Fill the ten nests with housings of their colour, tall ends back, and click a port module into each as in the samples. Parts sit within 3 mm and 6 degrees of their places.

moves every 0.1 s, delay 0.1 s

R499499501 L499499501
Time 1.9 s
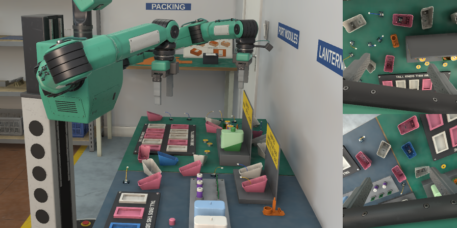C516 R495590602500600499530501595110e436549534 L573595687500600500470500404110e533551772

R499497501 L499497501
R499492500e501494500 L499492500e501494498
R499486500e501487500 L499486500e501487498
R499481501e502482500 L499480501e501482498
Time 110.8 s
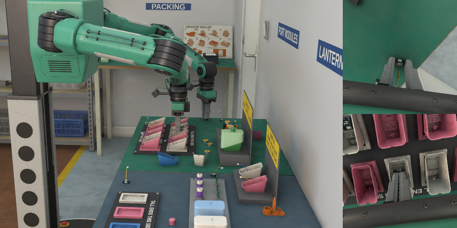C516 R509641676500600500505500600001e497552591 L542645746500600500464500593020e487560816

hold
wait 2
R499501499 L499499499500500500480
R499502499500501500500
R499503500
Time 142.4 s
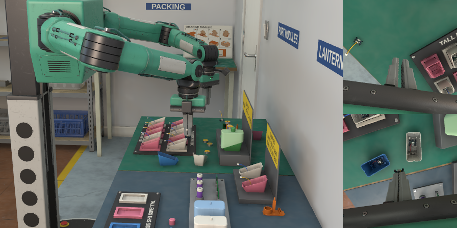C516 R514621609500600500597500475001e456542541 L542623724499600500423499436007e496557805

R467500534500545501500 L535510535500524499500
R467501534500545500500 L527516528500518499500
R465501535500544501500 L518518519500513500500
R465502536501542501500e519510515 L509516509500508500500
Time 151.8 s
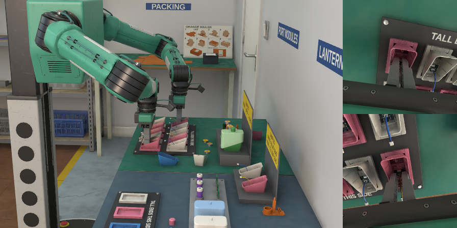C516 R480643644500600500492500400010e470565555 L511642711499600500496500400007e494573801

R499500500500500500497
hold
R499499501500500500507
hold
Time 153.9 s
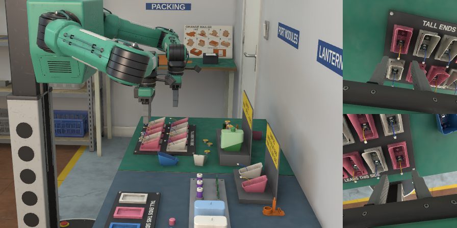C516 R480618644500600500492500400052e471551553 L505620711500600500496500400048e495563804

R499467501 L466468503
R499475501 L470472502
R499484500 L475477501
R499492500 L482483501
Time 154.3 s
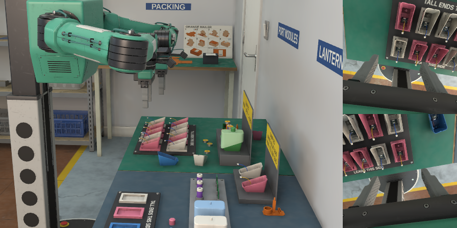C516 R480603644500600500492500400080e472544552 L491606712501600499496499400080e496558805

L489489501
L494495501
hold
hold
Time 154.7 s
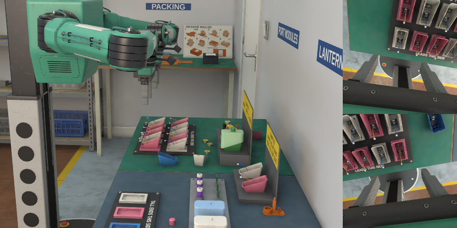C516 R480601644500600500492500400080e472543552 L486601713500600500496500400080e497556805

hold
hold
hold
hold
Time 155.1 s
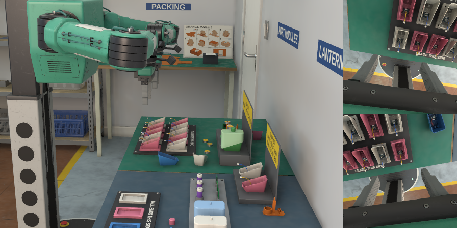C516 R480601644500600500492500400080e472543552 L486601713500600500496500400080e497556805

hold
hold
hold
hold
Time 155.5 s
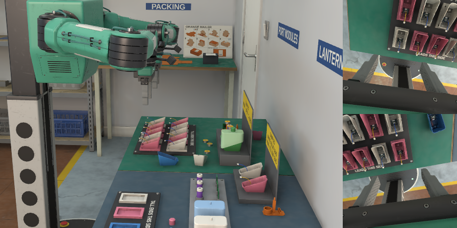C516 R480601644500600500492500400080e472543552 L486601713500600500496500400080e497556805

done
